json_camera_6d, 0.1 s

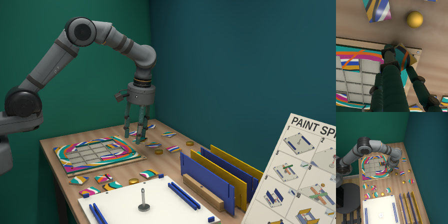R -119 91 1355, -13 94 32, 96 20 -19, 57. Base. Camera 522, -5 -96 -27
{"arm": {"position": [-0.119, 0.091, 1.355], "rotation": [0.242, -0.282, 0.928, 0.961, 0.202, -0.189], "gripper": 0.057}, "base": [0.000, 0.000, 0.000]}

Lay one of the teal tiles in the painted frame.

{"arm": {"position": [-0.149, 0.090, 1.366], "rotation": [-0.121, -0.269, 0.955, 0.981, 0.112, 0.156], "gripper": 0.055}, "base": [0.000, 0.000, 0.000]}
